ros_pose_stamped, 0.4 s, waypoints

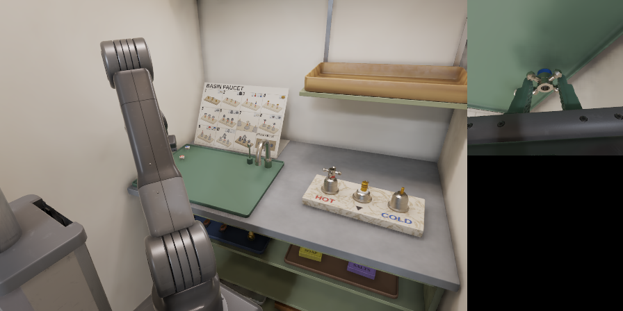R 466 509 55, 31 31 -90, -70 72 0, 35. Camera -201 -345 609, 70 53 -47, 58 -81 -6
pose: {position: {x: 0.4663, y: 0.5089, z: 0.0547}, orientation: {x: -0.366, y: 0.903, z: 0.086, w: 0.207}}
gripper: {position: 0.0350}

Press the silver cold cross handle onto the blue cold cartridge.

pose: {position: {x: 0.4574, y: 0.3692, z: 0.0851}, orientation: {x: -0.375, y: 0.900, z: 0.084, w: 0.205}}
gripper: {position: 0.0202}
